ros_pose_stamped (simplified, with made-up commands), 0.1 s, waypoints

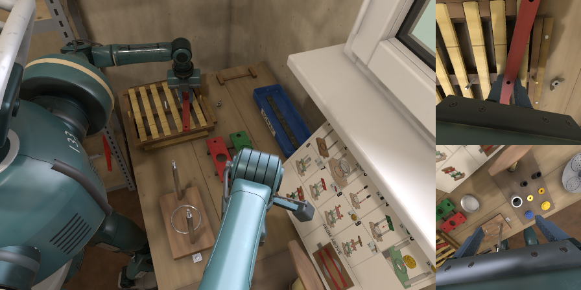R 416 -18 272, 0 0 -100, 0 -100 0, 110. L 242 559 45, 0 1 -100, 100 8 0, 23. Base. Camera 364 -245 845, 0 60 -80, 100 2 1
right_pose: {position: {x: 0.4161, y: -0.0180, z: 0.2721}, orientation: {x: -1.000, y: 0.000, z: 0.000, w: 0.000}}
right_gripper: {position: 0.1100}
left_pose: {position: {x: 0.2417, y: 0.5591, z: 0.0451}, orientation: {x: -0.677, y: -0.736, z: -0.002, w: 0.002}}
left_gripper: {position: 0.0229}
base: {forward: 0.0000, left: 0.0000, turn_left: 0.000}

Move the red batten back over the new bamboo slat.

right_pose: {position: {x: 0.4161, y: -0.0179, z: 0.2720}, orientation: {x: -1.000, y: 0.000, z: 0.000, w: 0.000}}
left_pose: {position: {x: 0.2417, y: 0.5591, z: 0.0701}, orientation: {x: -0.677, y: -0.736, z: -0.001, w: -0.001}}
left_gripper: {position: 0.0003}
base: {forward: -0.0003, left: -0.0001, turn_left: 0.000}
